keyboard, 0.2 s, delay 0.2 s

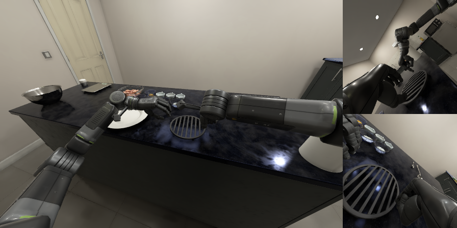R 135 352 398, 3 100 8, 30 -8 95, 0, tips 21 45 81, 17 48 125, 6 43 75, -10 40 66, -22 39 60. L -44 316 446, 68 73 7, -73 65 20, 30, tips 15 -24 124, 21 -69 126, 4 -69 125, -12 -70 122, -28 -72 109. Camera 1296, -2 57 82, 100 4 0

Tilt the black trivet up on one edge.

L> f1
